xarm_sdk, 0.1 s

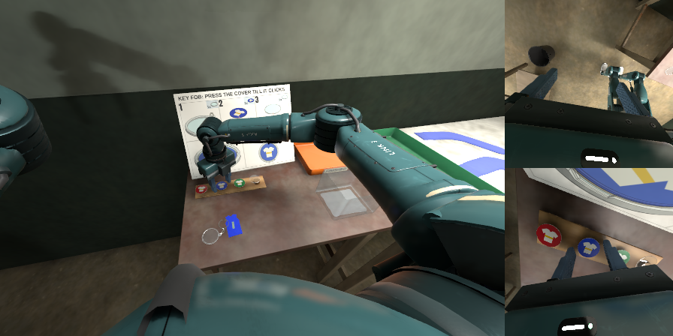R 514 -61 26, 0 0 -100, 44 -90 0, 52. L 353 456 301, 0 0 -100, 0 -100 0, 110. Base. Head -20 43. Camera 107 -28 468, 69 -25 -68, -34 -94 0
right.set_servo_cartesian([514.4, -60.8, 25.7, 179.7, -0.1, 26.1])
right.set_gripper_position(399)
left.set_servo_cartesian([353.4, 455.6, 301.2, -180.0, 0.0, 0.0])
left.set_gripper_position(850)
base.move(0.0, 0.0, 0.0)
head.move(-20.0, 42.9)

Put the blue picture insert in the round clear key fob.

right.set_servo_cartesian([514.7, -61.0, 26.0, 179.7, -0.1, 26.1])
right.set_gripper_position(284)
base.move(0.1, 0.0, 0.0)
